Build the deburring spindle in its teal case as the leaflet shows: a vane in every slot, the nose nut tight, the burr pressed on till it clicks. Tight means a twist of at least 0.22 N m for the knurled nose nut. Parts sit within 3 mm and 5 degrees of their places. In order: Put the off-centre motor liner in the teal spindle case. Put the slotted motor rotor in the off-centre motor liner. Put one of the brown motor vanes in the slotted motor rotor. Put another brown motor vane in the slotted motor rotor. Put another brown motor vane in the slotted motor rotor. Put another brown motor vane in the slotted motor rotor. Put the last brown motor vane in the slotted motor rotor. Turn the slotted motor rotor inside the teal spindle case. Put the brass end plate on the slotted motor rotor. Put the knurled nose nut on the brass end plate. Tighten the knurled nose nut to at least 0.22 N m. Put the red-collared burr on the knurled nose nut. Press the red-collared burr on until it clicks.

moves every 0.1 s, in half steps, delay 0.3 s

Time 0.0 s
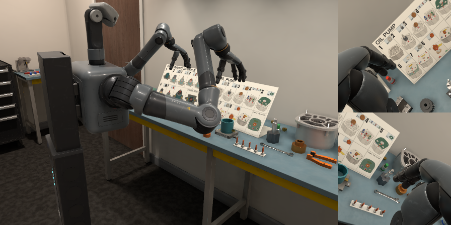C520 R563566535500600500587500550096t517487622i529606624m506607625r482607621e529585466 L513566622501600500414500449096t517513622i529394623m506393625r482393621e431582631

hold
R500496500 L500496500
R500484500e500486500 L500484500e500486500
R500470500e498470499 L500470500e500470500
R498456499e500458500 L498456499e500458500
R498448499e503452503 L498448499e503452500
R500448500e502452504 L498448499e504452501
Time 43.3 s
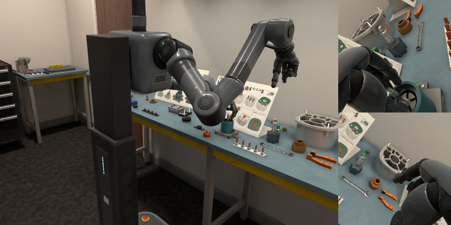C520 R605558496500600500573500568070t517487622i529603624m506544575r487540567e530570449 L580628593513599495405514527032t517477624i526429625m506429625r487459567e466585632

R464498627503460497500 L460422530500498503500
R464500627504456499500 L445432540500498503500
R464500627504454499500 L428446551501496504500
R463500626504452499500 L417456560501496504500
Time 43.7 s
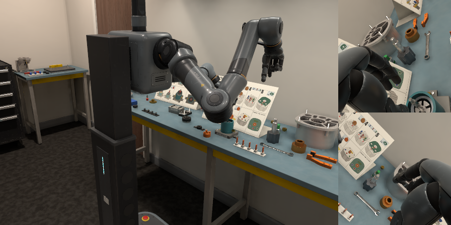C520 R599557518501600500558500581070t517487622i529603624m506544575r487540567e537568451 L577610595513599495404513526035t517479624i526428625m506428625r487459567e465581638

R464506624504450499500 L408466567501494504500
R466512623506450501500 L401476572501494504500
R468522616506454501500 L397486573501494504500
R470532606506456501500 L397494573502494506500
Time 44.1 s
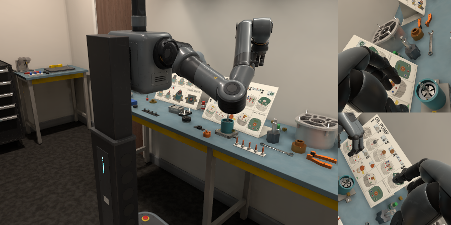C520 R591557545501600502528498596070t517487622i529603624m506544575r487540567e550561457 L562598605511599496404512524035t517479624i526428625m506428625r487459567e454578647

R473544597507458499500 L397498573501494507500
R477556589507460499500 L396500574499494506500
R479572579506464501500 L397502573499494506500
R483586571506464501500 L397502573502494506500
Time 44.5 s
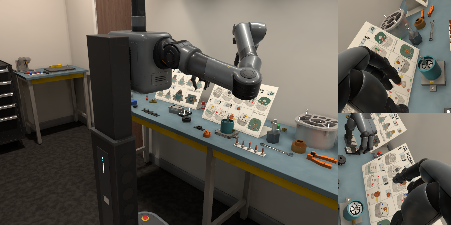C520 R584562570499600504493496600070t517487622i529603624m506544575r487540567e563553468 L541594621509600498402510519035t517479624i526428625m506428625r487459567e430574653

R486600555506466501500 L398502575502494506500
R489606540503470500500 L397502576499494506500
R493600523503476500500 L397502573499492506500
R497588513503482500500 L397502573501494504500e413446447
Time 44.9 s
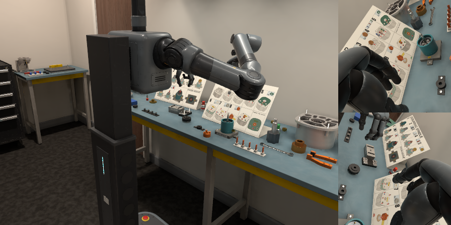C520 R579577587497600506466494594070t517487622i529603624m506544575r487540567e569559481 L519594636506600499401507515035t517479624i526428625m506428625r487459567e404564652

R498566504 L397502573501494504500e430482439
R498542501502498499500 L397500576501494504500
R500520500 L395500577501494504500
L398506575501496504500
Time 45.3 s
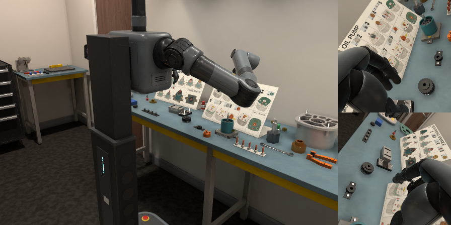C520 R577598593495600507449492586070t517487622i529603624m506544575r487540567e568568488 L496594652504600499401504510035t517479624i526428625m506428625r487459567e382549643

L411518567501496504500
L429532555
L457538532500498503500
L482534512
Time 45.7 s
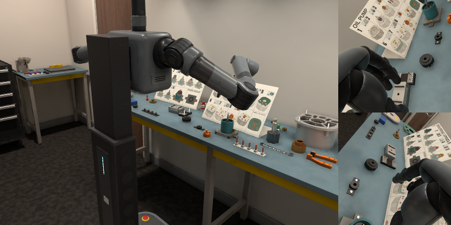C520 R577604593496600507448492585070t517487622i529603624m506544575r487540567e567570488 L474594667502600500400502507035t517479624i526428625m506428625r487459567e371553629

L497520503
L500508500
R500500500
hold
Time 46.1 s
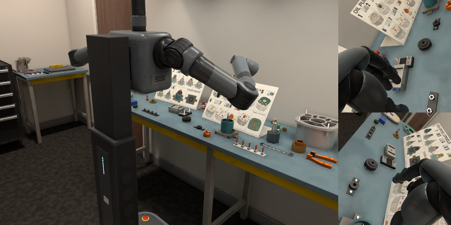C520 R577604593496600507448492585070t517487622i529603624m506544575r487540567e567570488 L464601675501600500400501505035t517479624i526428625m506428625r487459567e369555625

B500500499
B500500490
B500500473
R500500497 L504498499 B500500454
R503500495 L506498498 B500500441
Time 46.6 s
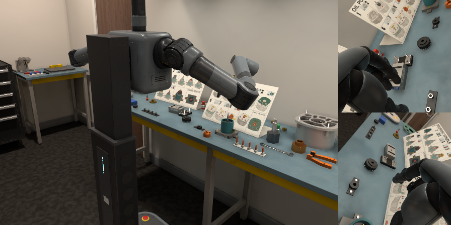C520 R577604593496600507448492585070t517487622i529603624m506544575r487540567e567570488 L464602675500600500400500505035t517479624i526428625m506428625r487459567e369556625

B500500436
B500500439
B500500448
B500500463
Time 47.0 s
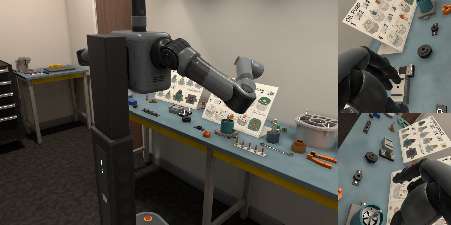C520 R583604579497600507458492591070t517487622i529603624m506544575r487540567e560570475 L480602673501600500401501516035t517479624i526428625m506428625r487459567e380556634

R498500503 B500500481
hold
R499500504 L496500502
hold
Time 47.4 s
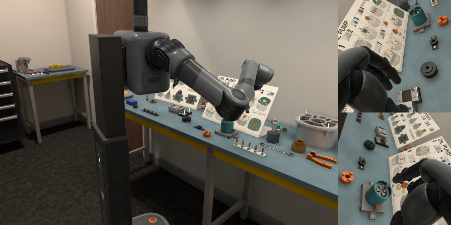C520 R588604557498600508473492596070t517487622i529603624m506544575r487540567e549570459 L501602667500600500405500532035t517479624i526428625m506428625r487459567e396555645

hold
hold
hold
R500516500t500501500i500499500
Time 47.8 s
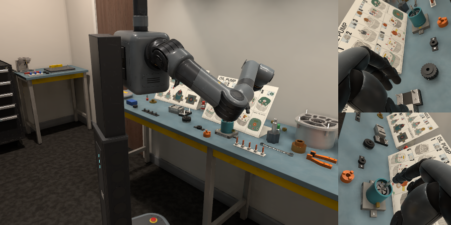C520 R588604557498600508474492596070t517487622i529603624m506544575r487540567e548570459 L502602667500600500405500533035t517479624i526428625m506428625r487459567e397556645

R500536500t500506502i500494501
R500568500t500511501i499490500
R500594500t499515501i499491499
R498606499t500513500
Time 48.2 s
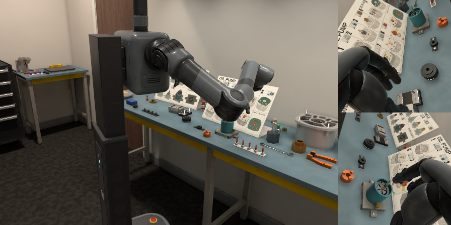C520 R588605557498600508474492596069t517488622i529602625m506544575r487540567e548570459 L502602667500600500405500532035t517479624i526428625m506428625r487459567e397556645

R498604499t500511500i500494499
R500578500t500512500i499490500
R500548500t500512500i499488500
R500522500t500511500i499488500
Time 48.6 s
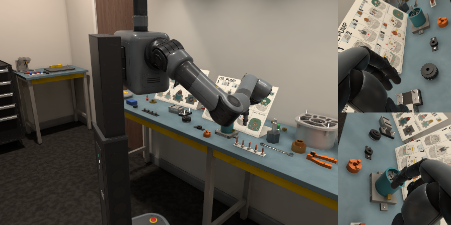C520 R588623557498600508474492596047t517503624i527590625m506544575r487540567e545576461 L502602667500600500405500532035t517479624i526428625m506428625r487459567e397556645

Rt500508500i499488500
Rt500507500i499488500
Rt500507500i499488500
Rt500509500i500494500
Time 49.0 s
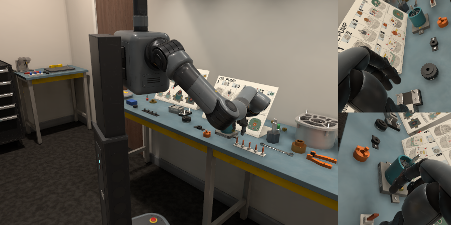C520 R588636557498600508474492596028t517516624i526577625m506544575r487540567e543580463 L502602667500600500405500532035t517479624i526428625m506428625r487459567e397556645

Rt500500499
Rt501512497i499486496m500500498r500500499
Rt500502500i500498500m500501500r500501500
Rt500502501m500500501r500500501
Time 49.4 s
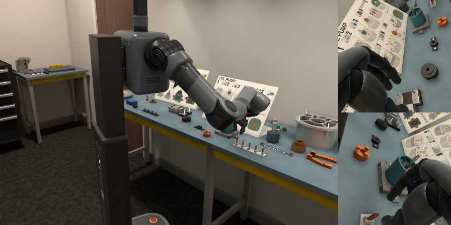C520 R588636557498600508474492596012t517525624i525563625m506544575r487540567e543580463 L502602667500600500405500532035t517479624i526428625m506428625r487459567e397556645

Rt499498501i500504501m500500501r500500501
R498506499t499501500i500503500
R498510499t500502500
R498514499
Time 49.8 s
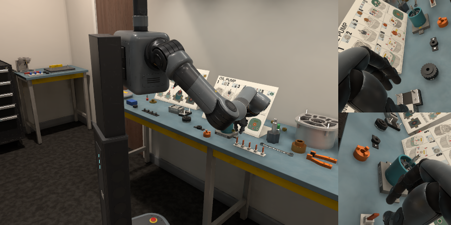C520 R588636557498600508474492596005t517530623i525559625m506544575r487541567e543580463 L502602667500600500405500532035t517479624i526428625m506428625r487459567e397556645

R500512500
R500508500
hold
hold
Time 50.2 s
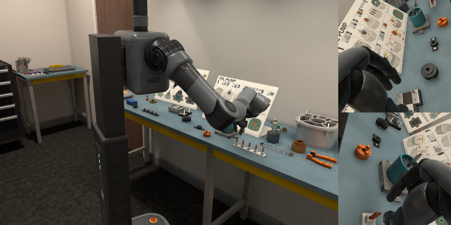C520 R588638557498600508474492596005t517531623i525562625m506544575r487540567e542580463 L502602667500600500405500532035t517479624i526428625m506428625r487459567e397556645

hold
R500514500
R499530502
R499536502
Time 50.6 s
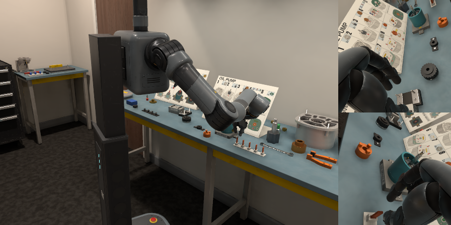C520 R588639557498600508474492596005t517531623i525562625m506544575r487540567e542581463 L502602667500600500405500532035t517479624i526428625m506428625r487459567e397556645

R500532500499498502500
R498520499
R500506500500500500500
hold
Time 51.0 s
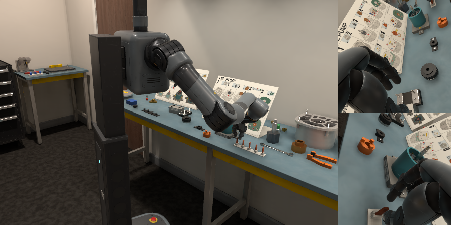C520 R588645557498600508474492596005t517531623i525562625m506544575r487540567e542582465 L502602667500600500405500532035t517479624i526428625m506428625r487459567e397556645

Rt500502500i500498500
Rt500505500i500496500
hold
Rt500504500i500496500
Rt500504500i500496500
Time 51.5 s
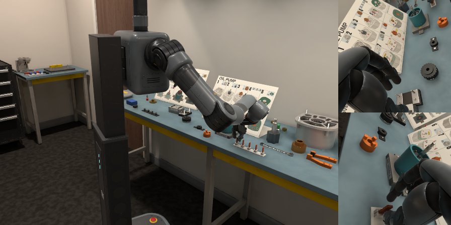C520 R588646557497600508473492596005t517532624i525562625m506544575r487540567e542583466 L502602667500600500405500532035t517479624i526428625m506428625r487459567e397556645

Rt500504500i500496500
Rt500504500i500496500
Rt500501500
Rt501503499i500496499m500500499r500500499
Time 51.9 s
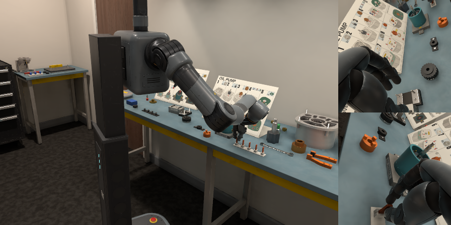C520 R588646557497600508473492596000t517537624i524557625m506544575r487540567e542583466 L502602667500600500405500532035t517479624i526428625m506428625r487459567e397556645

Rt501506497i500494497m500500497r500500497
R500498500
R500486500t501508498i500494498m500500497r500500497
R500472500m500500497r500500497
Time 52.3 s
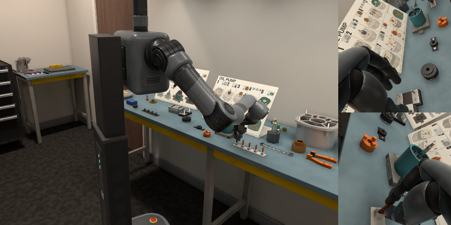C520 R588646557497600508473492596000t517538624i524555625m506544575r487540567e542583466 L502602667500600500405500532035t517479624i526428625m506428625r487459567e397556645

R498466499m500500497r500500497
R498468499t501506498i499493497m500500497r500500497
R500480500
Rm500500497r500501498
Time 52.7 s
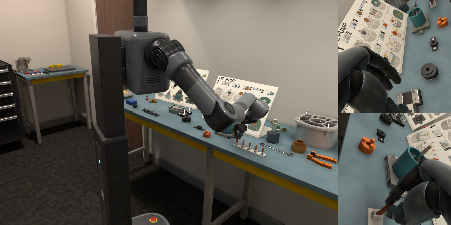C520 R588643557497600507473492596000t516540623i524554625m506544571r487540563e542582465 L502602667500600500405500532035t517479624i526428625m506428625r487459567e397556645

hold
hold
R500490500500506500500t502507498m500501499r500501498
R500476500499514502500
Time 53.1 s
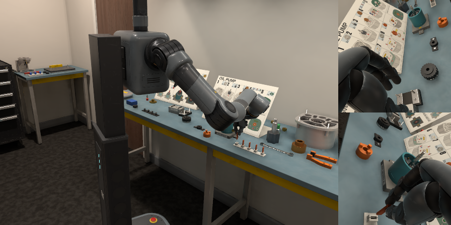C520 R587639557497600508473492596000t516540623i524554624m506544568r487541560e543581464 L502602667500600500405500532035t517479624i526428625m506428625r487459567e397556645

R499460502498528503500
R499448504497542505500
R499440509498558506500
R498436513497570508500
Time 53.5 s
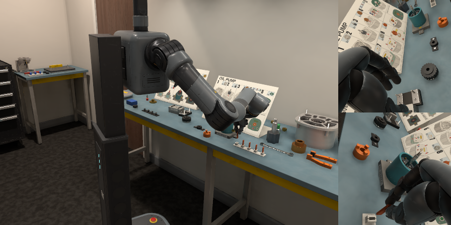C520 R588636557497600507478492597000t516540623i524554624m506545566r487542558e542580462 L502602667500600500405500532035t517479624i526428625m506428625r487459567e397556645

R499438519499574509500
R501444527500576510500
R500454539500576510500
R500464549500576510500
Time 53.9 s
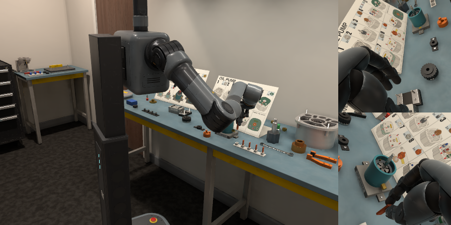C520 R588624559496600506519495598000t516540623i524554624m506545565r487542557e538580457 L502602667500600500405500532035t517479624i526428625m506428625r487459567e397556645

R500480559503576509500
R500494563504576508500
R499504565505570506500
R497512564504562505500
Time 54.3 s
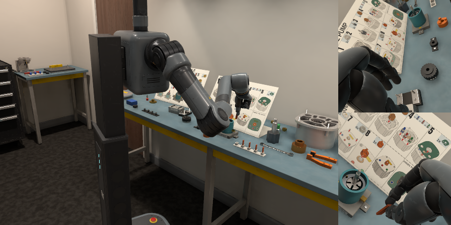C520 R587614566493599510568498573000t516540623i524554624m506545565r487542557e535588465 L502602667500600500405500532035t517479624i526428625m506428625r487459567e397556645

R498522552502548504500
R498528538500532503500
R499532519502516501500
R498528506
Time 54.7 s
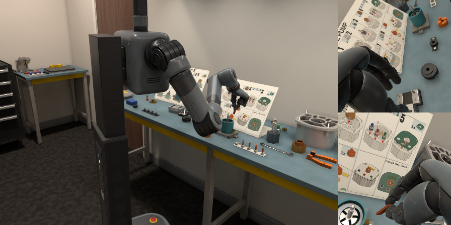C520 R587614580495598517596500530000t516540623i524554624m506545565r487542557e533596485 L502602667500600500405500532035t517479624i526428625m506428625r487459567e397556645

R498518499t503507498
hold
R500502500
hold
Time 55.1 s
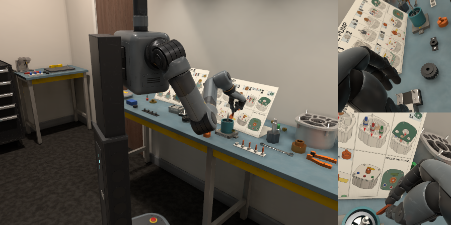C520 R587620585496598519599501515000t516540623i524554624m506545565r487542557e531599492 L502602667500600500405500532035t517479624i526428625m506428625r487459567e397556645

R500502500
R498504499
R497508500
R496510502498498499500
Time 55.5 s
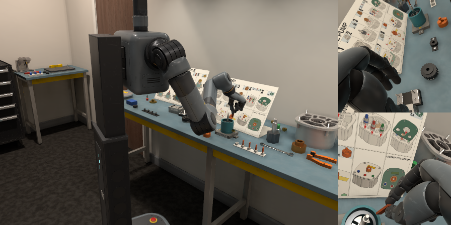C520 R587621585496598519599501515000t517540623i524554624m506545565r487542557e531599491 L502602667500600500405500532035t517479624i526428625m506428625r487459567e397556645

R496512502
R497512500
R497510500
R496510502
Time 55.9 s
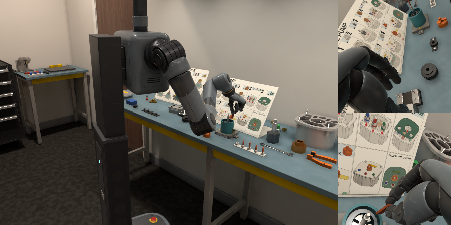C520 R587622585497598519599500516000t517540623i524554624m506545565r487542557e530599491 L502602667500600500405500532035t517479624i526428625m506428625r487459567e397556645

R496510502500498500500
R496510502
R496510499498498499500
R496512499
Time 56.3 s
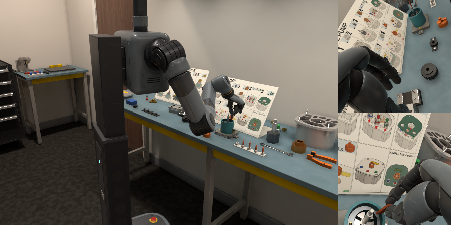C520 R586625585497598518599500516000t517540623i524554624m506545565r487542557e530599491 L502602667500600500405500532035t517479624i526428625m506428625r487459567e397556645

R496512502
R496510502
R496510502500498500500
R496510502
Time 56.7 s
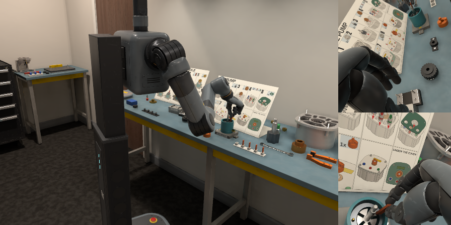C520 R585627585497598517599500517000t517540623i524554624m506545565r487542557e529600491 L502602667500600500405500532035t517479624i526428625m506428625r487459567e397556645

R497510500
R500510500498500499500
R501508498
R501504498500500500500
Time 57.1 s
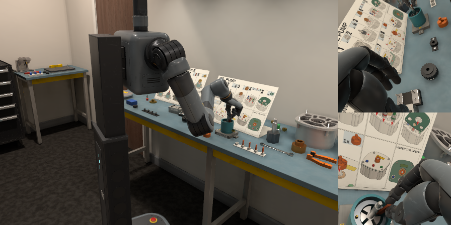C520 R584629586497598517598500518000t517540623i524554624m506545565r487542557e528600491 L502602667500600500405500532035t517479624i526428625m506428625r487459567e397556645

R501504498
R500506500
R496506502
R494506505
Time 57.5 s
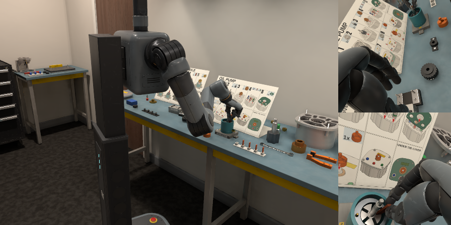C520 R584631586497599517598500518000t517540623i524554624m506545565r487542557e528600490 L502602667500600500405500532035t517479624i526428625m506428625r487459567e397556645

R494506505
R494506505
R496506502
R499508502
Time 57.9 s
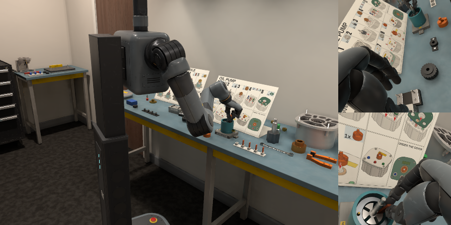C520 R584632586497599517598500518000t517540623i524554624m506545565r487542557e528600491 L502602667500600500405500532035t517479624i526428625m506428625r487459567e397556645

R500510500
R499512502
hold
R500504500
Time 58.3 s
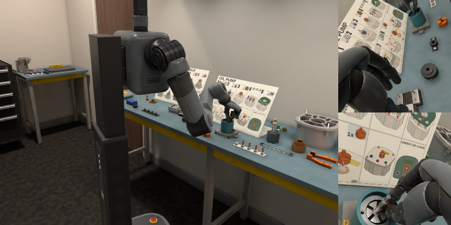C520 R583634587497599517598500518000t517540623i524554625m506545565r487542557e527600491 L502602667500600500405500532035t517479624i526428625m506428625r487459567e397556645

hold
hold
hold
Rt501503499i500497499
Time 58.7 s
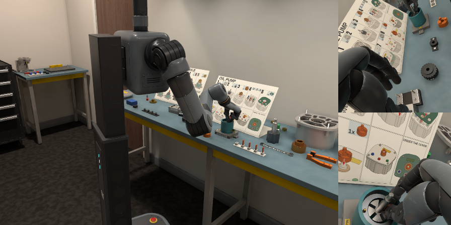C520 R583635587497599517598500518000t517540623i524554625m506545565r487542557e527601491 L502602667500600500405500532035t517479624i526428625m506428625r487459567e397556645

Rt500499500i500501500
hold
R500500500500498500500t500498500i500501500
Rt500498500i500502500
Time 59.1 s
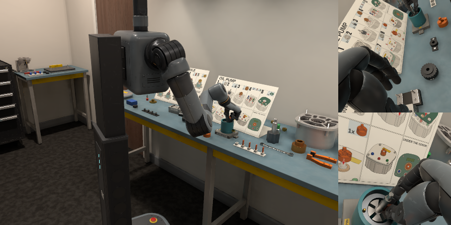C520 R583636587497599517598500518000t517539623i524554625m506545565r487542557e527601491 L502602667500600500405500532035t517479624i526428625m506428625r487459567e397556645

Rt500497500i500503500
Rt500495500i500505500m500499504r500499504
Rt500495500m500499506r500498506
Rm500499507r500498506
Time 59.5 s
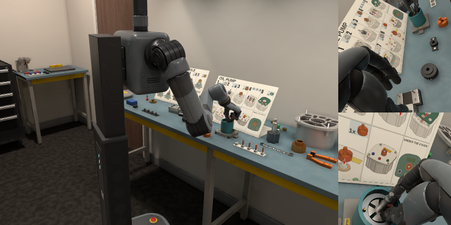C520 R583636587497599517598500519000t516537623i524557625m506545565r487542557e527601491 L502602667500600500405500532035t517479624i526428625m506428625r487459567e397556645

Ri500503501m500500505r500499505
R500498500i500504501m500500503
R500484500m500500502r500500502
R501468498
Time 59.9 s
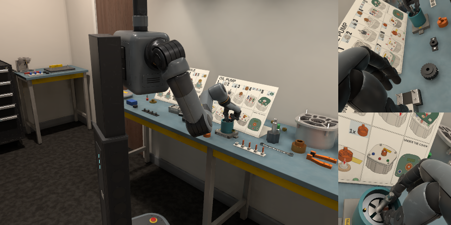C520 R583636587497599517598500519003t516532623i525559624m506544572r487540564e527601491 L502602667500600500405500532035t517479624i526428625m506428625r487459567e397556645

R502448497i500503500e516492501
R502440494500498500500t501499500i500499500
R504450481498486499500
R510468465497472498500
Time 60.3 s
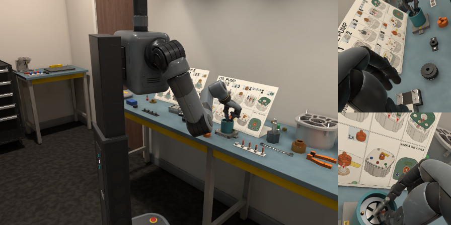C520 R583631587497599517598500519005t516532623i525563625m506544575r487540566e527600491 L502602667500600500405500532035t517479624i526428625m506428625r487459567e397556645

R515484447495452497500
R519492435495436497500
R518498432495426494500r500500501
R517500434497422491500
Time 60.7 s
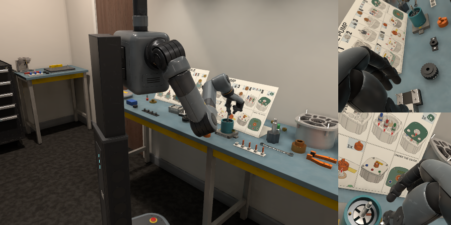C520 R584622582496599515594499533005t517531623i525562625m506544575r487540566e531598487 L502602667500600500405500532035t517479624i526428625m506428625r487459567e397556645

R516502435499420492500
R515506440500420493500
R518516439500420493500
R518526439500422493500
